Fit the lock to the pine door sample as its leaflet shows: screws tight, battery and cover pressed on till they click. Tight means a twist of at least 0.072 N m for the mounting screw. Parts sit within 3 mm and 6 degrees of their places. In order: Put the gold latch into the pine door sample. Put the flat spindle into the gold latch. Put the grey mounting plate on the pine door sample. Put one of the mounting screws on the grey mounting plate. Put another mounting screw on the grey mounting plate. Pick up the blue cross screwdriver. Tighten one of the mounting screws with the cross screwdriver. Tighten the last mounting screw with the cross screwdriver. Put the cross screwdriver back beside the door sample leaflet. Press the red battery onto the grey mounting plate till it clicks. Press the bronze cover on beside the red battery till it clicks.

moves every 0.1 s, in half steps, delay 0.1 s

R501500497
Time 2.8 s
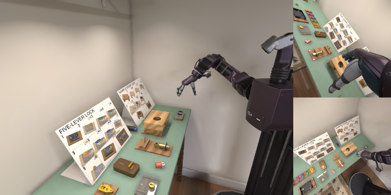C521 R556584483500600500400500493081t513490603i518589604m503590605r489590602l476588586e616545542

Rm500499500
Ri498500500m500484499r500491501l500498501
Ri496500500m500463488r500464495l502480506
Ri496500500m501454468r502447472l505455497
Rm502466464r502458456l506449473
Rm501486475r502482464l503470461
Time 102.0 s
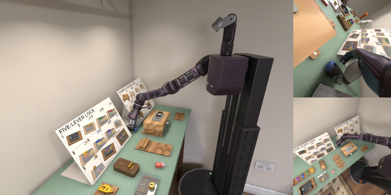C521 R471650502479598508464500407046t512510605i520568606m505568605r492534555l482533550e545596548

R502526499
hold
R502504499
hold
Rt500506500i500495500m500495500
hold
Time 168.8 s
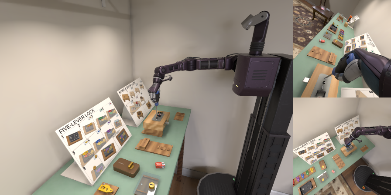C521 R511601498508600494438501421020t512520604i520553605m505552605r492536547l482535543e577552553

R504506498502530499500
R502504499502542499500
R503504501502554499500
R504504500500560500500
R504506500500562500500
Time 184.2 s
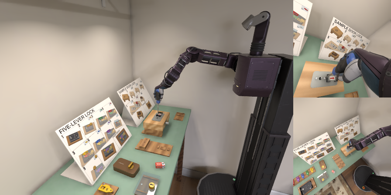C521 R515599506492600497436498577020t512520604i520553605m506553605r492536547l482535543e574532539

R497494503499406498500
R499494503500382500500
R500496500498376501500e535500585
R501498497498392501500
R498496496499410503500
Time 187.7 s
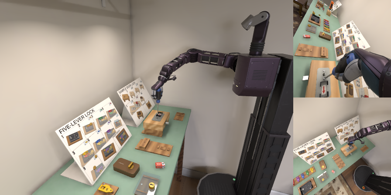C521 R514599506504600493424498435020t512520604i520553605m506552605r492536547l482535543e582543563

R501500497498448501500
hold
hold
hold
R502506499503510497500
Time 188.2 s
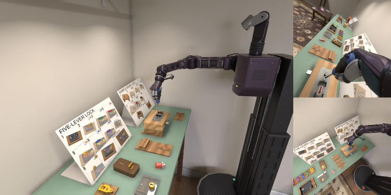C521 R514599506505600493441498420020t512520604i520553605m506552605r492536547l482535543e581550561

R501514497505526491500
R501512497504550494500
R504512500503572497500
R505512502501584497500e507470512
R505512502499588498500e500480500
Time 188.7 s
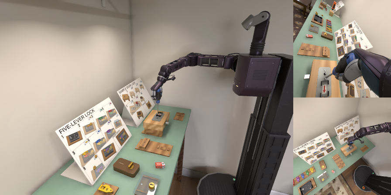C521 R514600506506600492410502457020t511520604i520553605m506553605r492536547l482535543e582544563

R504508500500588500500t501516496m500492496e492486486
R506506499502596499500e482490469
R506506498501608497500e473490448
R507506495501620497500e464466416
R507506495502624499500e461444384
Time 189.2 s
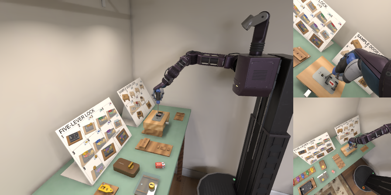C521 R514600507497599489410502544020t511521604i520553605m506553605r492536547l482535543e577538553

R507502495502604499500e474440389
R505494496502548499500e491458439
R502490499502484499500
R499490503499426498500
R501494502497392499500
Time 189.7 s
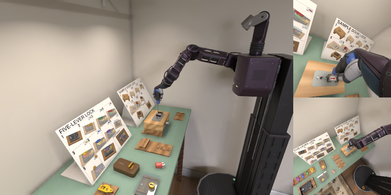C521 R514600507496600491421502562020t511520604i520553605m506553604r492536547l482535543e575529544

R500496500497376499500
R498498496498380501500
R496498495499400503500e520514546
R498496496499416503500
R498496496498420501500
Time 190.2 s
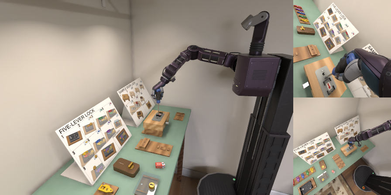C521 R514599506505600492404502471020t511520604i520553605m506553604r492536547l482535543e581532560

R500498496498420501500e502568519
R500498496498420501500
R500500496498426501500
R502506495498460501500
R503514497501504502500
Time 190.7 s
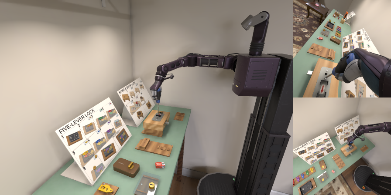C521 R513600506510599494437501422020t511520604i520553605m506553604r492536547l482535543e580547560

R503512501503546501500
R503512503502570499500i498490497m499493498e513494525
R503512503502582499500e508486514
R503512503502586499500e503470501
R504512500502588499500
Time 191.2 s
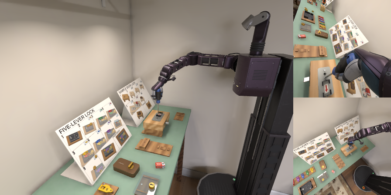C521 R514600506505599490405502469020t512520604i519553605m505552605r492536547l482535543e582541563

R504512500502594499500
R506512499502608499500
R506512498501618497500e464484422
R507512495503624497500e461458390
R507508495504608498500e467468394
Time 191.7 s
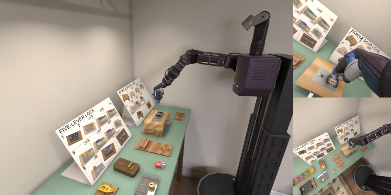C521 R514600507495599489421503562020t512521604i519554605m505553605r492536547l482535543e575535548

R505500496504552500500e487488449
R502496499502490499500
R499496503499432498500e518486551
R499496503499394498500
R500496500500376500500e534498583
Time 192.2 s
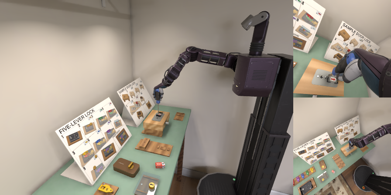C521 R514599507498600490411503546020t512520604i519553605m505552605r492536547l482535543e577532550

R499496498499380503500
R498496496499394503500
R498496494498412501500
R498496494498418501500
R498498494498418501500
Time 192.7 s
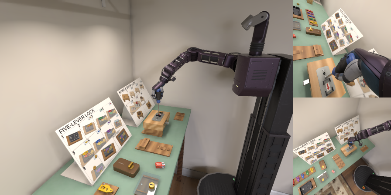C521 R514599506507599492409503459020t512520604i519553605m505552605r492536547l482535543e581537561

R498498496499418503500
R500500496499424503500
R503508497498462501500e499564492
R503514497500506500500e504544505
R504512500502546499500e511500519
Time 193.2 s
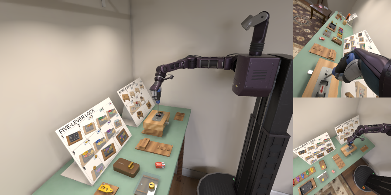C521 R513600506509599494434501425020t511520604i519553605m505552605r492536547l482535543e581551561

R505508502502572499500
R505508502502584499500
R504508500502588499500e499460498
R506506499502590499500t500516496i499489496m500492496e491470484
R506506499502594499500
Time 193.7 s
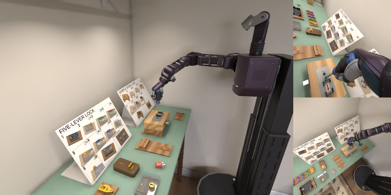C521 R514600507503599490401502486020t511520604i519553605m505553605r492536547l482535543e581542562

R506506499502610499500e473488448
R507508497501620497500e464464417
R508508494502626499500e462442386
R507502495504604498500e472452394
R505494496504546498500
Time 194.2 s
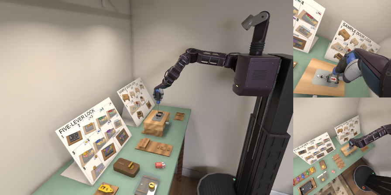C521 R515600507493599492434502575020t511521604i520554605m506553605r492536547l482535543e574534542

R502490499502484499500
R499490503500426500500
R501494502497390499500e529490581
R500496500497376499500
R499498498498382501500
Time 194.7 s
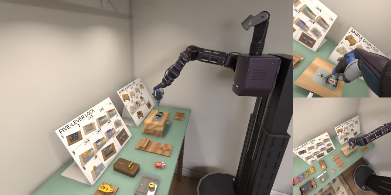C521 R514599507501600490403503522020t511520604i520553605m506553605r492536547l482535543e579531554

R497498497498400501500e522510545
R498498496498414501500
R498496494499420503500
R498496494499420503500e503566516
R498498496498422501500
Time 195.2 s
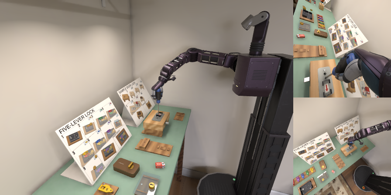C521 R514599506507599493416502446020t511520604i520553605m506553605r492536547l482535543e581540562

R501500497498424501500
R502500495498450501500e495560485
Rt502516496
R504500498501496502500
hold
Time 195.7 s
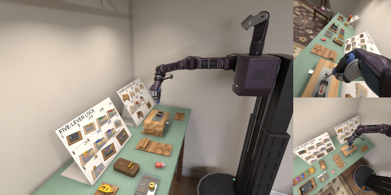C521 R514599506509599495441501419020t512520604i520553605m506553605r492536547l482535543e580551560

hold
R501508497502512499500
R499514498501526497500
R501510502501552497500
R503508503502576499500
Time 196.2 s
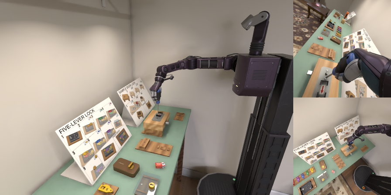C521 R513600506509599494426502432020t512520604i520553605m506553605r492536547l482535543e581550562

R507508501500586500500
R506506499500590500500
R506506499501592497500
R506506498501602497500
R506506498501614497500
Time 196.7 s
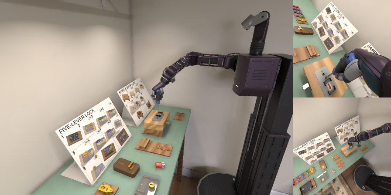C521 R514600507501599489400502507020t511520604i520553605m506553605r492536547l482535543e580543561

R507508495501622497500e464468417
R508508494502626499500e461436384
R507502495502594499500e473446403
R503492497502534499500
R500490500499470498500
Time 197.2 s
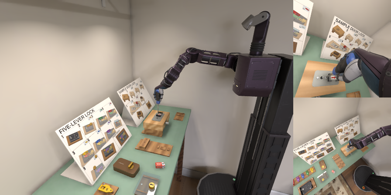C521 R514600506493599492437502578020t511521604i520554605m506553605r492536547l482535543e574534541

R499490503499416498500
R500494500497388499500e531494582
R499496498498376501500
R498498496498384501500e528506560
R498498496498402501500
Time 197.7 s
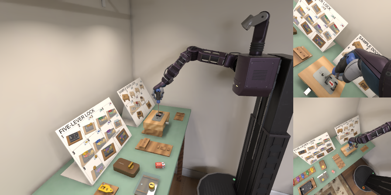C521 R514600507503599490400503498020t512520604i520553605m506553605r492536547l482535543e580533558

R498496494498414501500
R498498494498420501500
R498498496498420501500e497576508
R500498496498416501500
R503504497498434501500e495574485
